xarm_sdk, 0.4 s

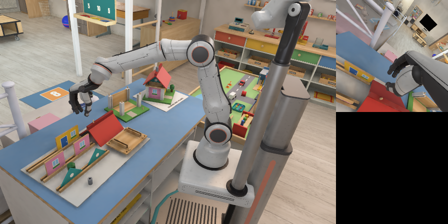R 713 -2 140, 0 -1 -100, 95 -32 0, 28, tips 21 42 176, 34 91 178, 9 91 178, -14 57 94, -31 56 84. Base. Camera 146 918 819, 13 -83 -53, -97 -21 9
arm.set_servo_cartesian([712.8, -1.6, 139.7, 179.8, 0.7, 71.6])
arm.set_gripper_position(172)
arm.move_thumb(21.1, 42.1, 176.2)
arm.move_index(33.8, 90.9, 177.7)
arm.move_middle(8.6, 91.0, 177.7)
arm.move_ring(-14.0, 57.3, 93.5)
arm.move_little(-30.6, 55.6, 84.5)
base.move(0.0, 0.0, 0.0)

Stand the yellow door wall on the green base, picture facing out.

arm.set_servo_cartesian([729.4, 88.5, 137.6, 180.3, 0.3, 72.3])
arm.set_gripper_position(173)
arm.move_thumb(20.9, 41.9, 176.3)
arm.move_index(33.1, 90.4, 177.5)
arm.move_middle(8.8, 91.2, 178.0)
arm.move_ring(-14.0, 57.3, 93.6)
arm.move_little(-30.3, 55.6, 84.5)
base.move(0.0, 0.3, 0.0)
